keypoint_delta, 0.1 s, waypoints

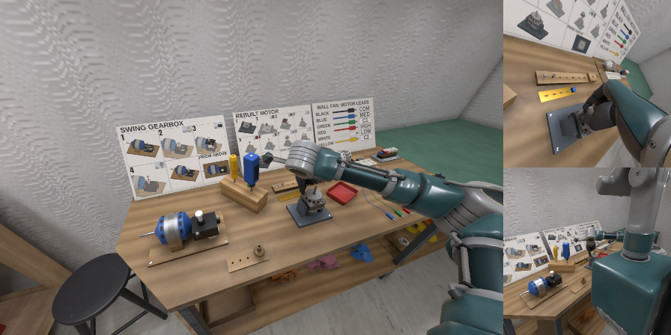R 183 410 433, 14 99 -2, 46 -5 89, 1, tips 15 35 124, 16 58 125, 6 44 72, -10 41 64, -21 39 58. Base. Head -9 36. Camera 1359, 0 59 81, 100 0 0

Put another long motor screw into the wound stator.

R500500500497499494503499506t500495500i499505500m500500501r500500501l500500500 B500499500 E501502
